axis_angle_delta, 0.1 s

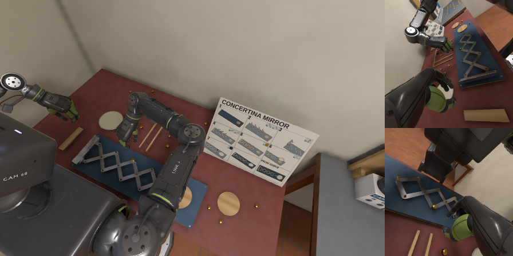R 337 80 87, -3 0 -100, -97 23 3, 15, tips 15 26 125, 15 68 126, 6 44 75, -10 40 66, -21 39 60. L 294 359 159, 1 0 -100, -35 94 -1, 22, tips 15 -29 124, 24 -65 125, 6 -66 125, -10 -40 66, -22 -39 60. Base. Camera 77 -300 838, 52 18 -84, 41 -91 6

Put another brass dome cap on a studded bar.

right position: 3.4 2.7 -0.4; rotation: 0.02 -0.01 -1.00 9.5; gripper: 1.5; thumb: 0.0 0.0 0.0; index: 0.0 0.0 0.0; middle: 0.0 0.0 0.0; ring: 0.0 0.0 -0.1; little: 0.0 0.0 0.0
left position: 0.1 0.0 0.0; gripper: 2.2; thumb: 0.0 0.0 0.0; index: 0.0 0.0 0.0; middle: 0.0 0.0 0.0; ring: 0.0 0.0 0.0; little: 0.0 0.0 0.0
base: 0.0 0.0 0.0
